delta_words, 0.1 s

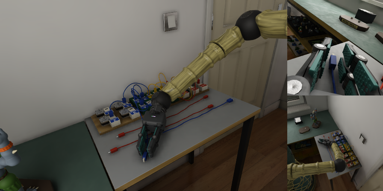R -41 421 429, -32 24 -92, -94 0 33, 25. Base. Camera 1174, -5 46 89, 99 11 0

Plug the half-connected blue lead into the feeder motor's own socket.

R right 0 tipaway 0 close 25 B500500500
